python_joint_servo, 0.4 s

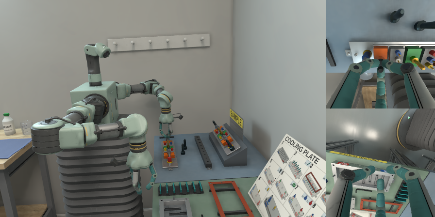R joints 72 101 -76 132 -122 103 108, 259 -463 985, 0 0 -100, 31 95 0, 30, tips 0 -22 147, 20 12 147, -20 12 147. L joints 85 51 -96 129 -131 102 -12, 379 212 931, 0 0 -100, 50 -87 0, 7, tips 0 11 146, 10 -6 146, -10 -5 146. Torso joints 400. Base. Camera 347 -1332 1502, 1 97 -25, 100 -2 -6
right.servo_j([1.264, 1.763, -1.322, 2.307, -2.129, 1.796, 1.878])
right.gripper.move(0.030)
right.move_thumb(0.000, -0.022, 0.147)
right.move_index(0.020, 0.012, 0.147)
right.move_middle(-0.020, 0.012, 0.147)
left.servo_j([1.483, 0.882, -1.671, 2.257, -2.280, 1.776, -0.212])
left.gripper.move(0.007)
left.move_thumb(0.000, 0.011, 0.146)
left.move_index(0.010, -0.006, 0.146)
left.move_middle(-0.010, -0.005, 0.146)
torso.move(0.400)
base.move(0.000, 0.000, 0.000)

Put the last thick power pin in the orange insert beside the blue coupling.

right.move_middle(-0.019, 0.012, 0.147)
left.servo_j([1.460, 0.879, -1.681, 2.250, -2.301, 1.758, -0.205])
left.gripper.move(0.000)
left.move_thumb(0.000, 0.002, 0.141)
left.move_index(-0.003, 0.002, 0.138)
left.move_middle(0.003, 0.002, 0.138)
base.move(0.000, 0.000, 0.001)
